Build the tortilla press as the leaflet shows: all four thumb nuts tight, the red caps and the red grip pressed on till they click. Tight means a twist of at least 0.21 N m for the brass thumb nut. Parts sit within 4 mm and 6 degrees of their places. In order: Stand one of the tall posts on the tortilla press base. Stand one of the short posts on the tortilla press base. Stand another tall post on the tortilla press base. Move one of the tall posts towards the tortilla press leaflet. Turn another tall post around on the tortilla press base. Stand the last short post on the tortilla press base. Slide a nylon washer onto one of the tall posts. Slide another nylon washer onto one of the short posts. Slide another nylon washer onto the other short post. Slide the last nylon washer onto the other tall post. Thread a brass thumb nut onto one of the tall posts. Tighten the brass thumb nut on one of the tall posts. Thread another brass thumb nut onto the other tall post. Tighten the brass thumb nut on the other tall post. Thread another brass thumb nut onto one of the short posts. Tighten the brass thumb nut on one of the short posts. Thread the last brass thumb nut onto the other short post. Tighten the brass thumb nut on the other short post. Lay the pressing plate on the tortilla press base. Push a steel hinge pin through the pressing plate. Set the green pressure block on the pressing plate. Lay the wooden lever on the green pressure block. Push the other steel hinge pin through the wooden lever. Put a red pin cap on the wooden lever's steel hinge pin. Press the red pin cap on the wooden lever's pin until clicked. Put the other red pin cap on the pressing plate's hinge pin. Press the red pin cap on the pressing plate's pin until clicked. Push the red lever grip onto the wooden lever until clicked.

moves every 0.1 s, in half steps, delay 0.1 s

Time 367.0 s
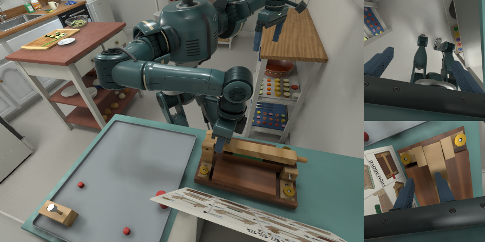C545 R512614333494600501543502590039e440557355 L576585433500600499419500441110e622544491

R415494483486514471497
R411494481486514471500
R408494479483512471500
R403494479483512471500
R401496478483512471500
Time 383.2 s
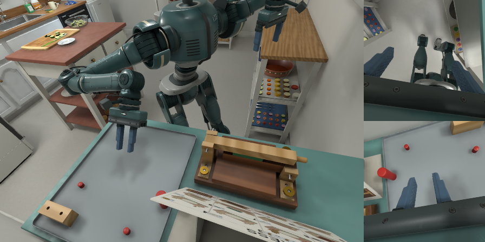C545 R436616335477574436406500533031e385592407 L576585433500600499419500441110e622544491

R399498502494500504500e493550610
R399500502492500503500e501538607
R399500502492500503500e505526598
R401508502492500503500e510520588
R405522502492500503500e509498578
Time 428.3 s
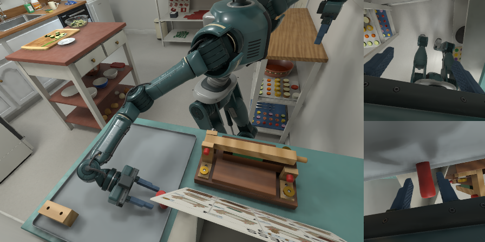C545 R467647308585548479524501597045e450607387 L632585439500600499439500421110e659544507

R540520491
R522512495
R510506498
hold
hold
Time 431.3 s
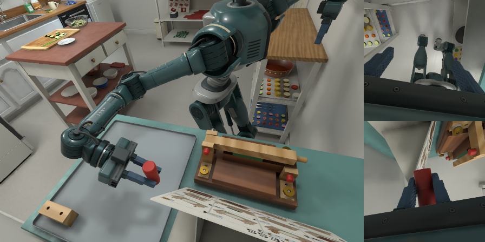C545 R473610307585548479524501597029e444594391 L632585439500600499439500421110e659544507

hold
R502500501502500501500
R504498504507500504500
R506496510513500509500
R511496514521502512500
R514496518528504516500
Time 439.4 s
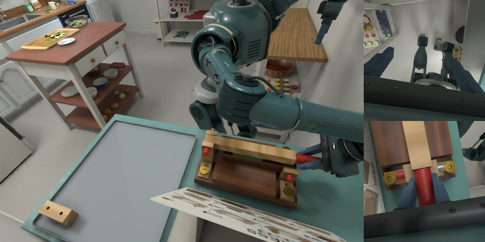C545 R573625323461587531531481593029e523564325 L632585439500600499439500421110e659543507

hold
R487500505
R486502506
R484502505
R484502505
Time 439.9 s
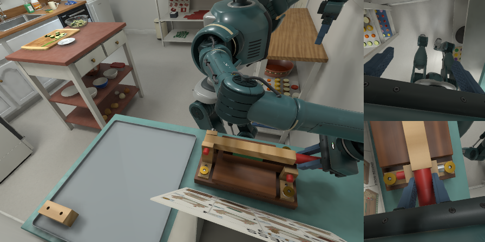C545 R573625323461587530531481593029e522564325 L632585439500600499439500421110e659543507

R481502506
R497500501502500501500
R497500501501500503500
hold
hold
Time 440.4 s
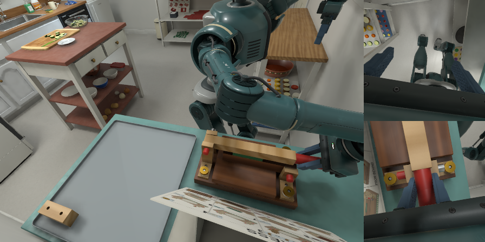C545 R573625323461587531531481593029e523564325 L632585439500600499439500421110e659543507

hold
hold
R499502502501500503500
R503502499
R507500499
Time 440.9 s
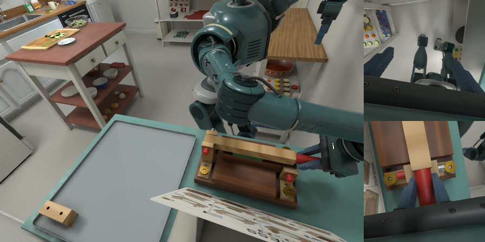C545 R573626323460586531531481593029e524564325 L632585439500600499439500421110e659543507

R508500497502500501500
hold
hold
R507500499
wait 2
R502500501
R498500504
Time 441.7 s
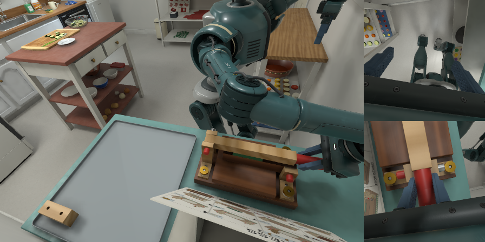C545 R573626323460586531531481593029e524564325 L631585439500600499439500421110e659543507

R498500504
R498500504500500500513
hold
hold
hold
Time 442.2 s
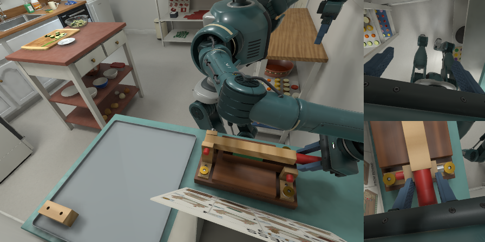C545 R573626323459586531531481593042e524564325 L632585439500600499439500421110e659543507

R501496498
R504474496
R509448495
R509424500501500498503e504464506
R504410506500500500505e501444512
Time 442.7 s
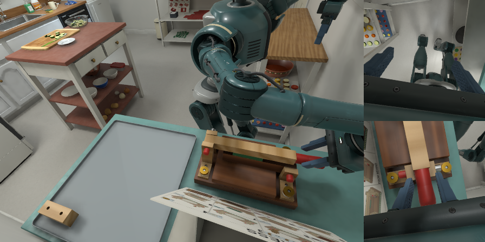C545 R574615322460586531531481593045e524560326 L632585439500600499439500421110e659543507

R499402511e498436517
R496404518500500500508e496438518
R491418536e487444518
R486444551502500501509e479456516
R485496557e474484507
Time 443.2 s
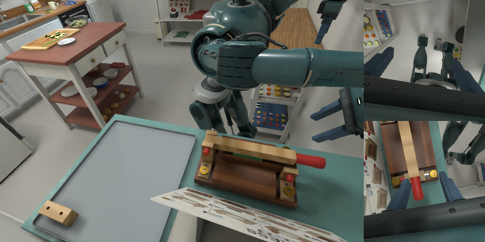C545 R573593330460586531531481593063e521544330 L632585439500600499439500421110e659543507

R486542556e477508497
R490556539
R495546520
R498526508
R499508502500500500503
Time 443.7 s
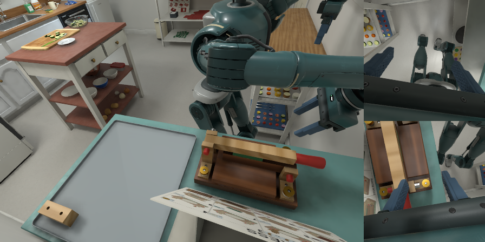C545 R570603339460586531531481593064e518547329 L632585439500600499439500421110e659544507

R500500500
hold
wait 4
R503500499
hold
hold
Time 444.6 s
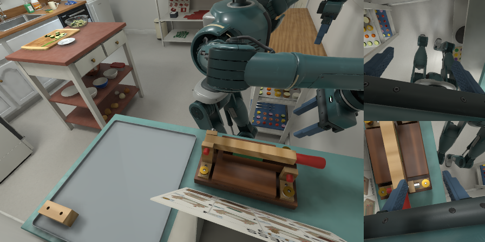C545 R570603339460586531531481593067e518547329 L632585439500600499439500421110e659543507

hold
hold
hold
hold
hold
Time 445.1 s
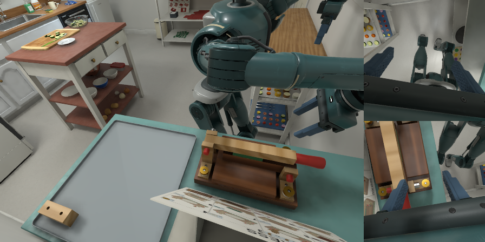C545 R570603339460586531531481593067e518547329 L632585439500600499439500421110e659544507

hold
hold
hold
hold
hold
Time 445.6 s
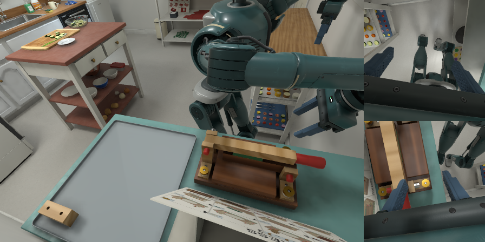C545 R570603339460586531531481593067e518547329 L632585439500600499439500421110e659544507

done
